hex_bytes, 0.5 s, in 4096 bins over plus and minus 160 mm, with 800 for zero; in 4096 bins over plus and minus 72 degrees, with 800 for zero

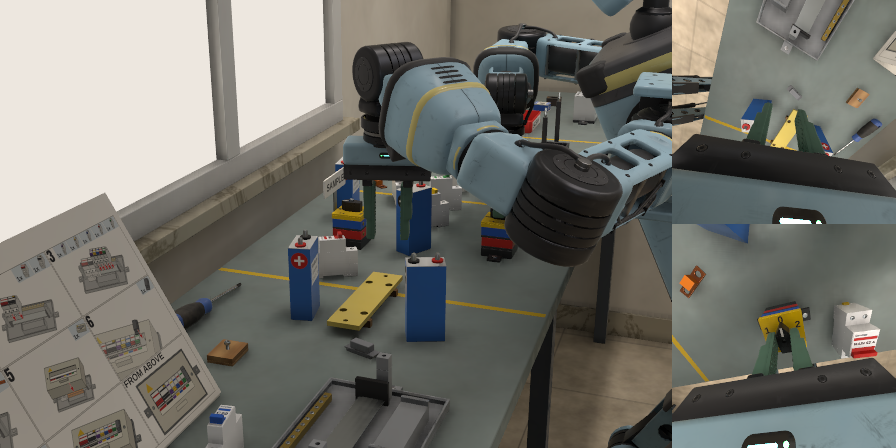R 284 526 1542, 0 100 0, 38 0 93, 18. L 60 410 1128, -1 100 -1, -99 -1 13, 33. Base. Camera 1470, -1 34 94, 100 2 0

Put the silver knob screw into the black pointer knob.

80B835739800800800B248018AE84E800800800B9F800800800
